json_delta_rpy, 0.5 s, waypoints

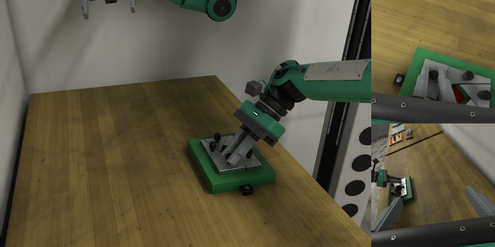R 608 -16 303, -9 87 -48, 99 4 -12, 110. L 332 309 58, 63 23 -74, 34 -94 1, 15. Camera 482 982 522, -7 -87 -49, -100 7 1

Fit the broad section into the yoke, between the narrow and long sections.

{"right": {"position": {"x": -0.3, "y": -0.4, "z": 0.1}, "rotation": {"roll": 0.1, "pitch": -0.1, "yaw": 0.0}}, "left": {"position": {"x": -0.2, "y": -0.7, "z": -2.9}, "rotation": {"roll": 0.1, "pitch": 0.0, "yaw": 0.0}, "grip": 0.26}}
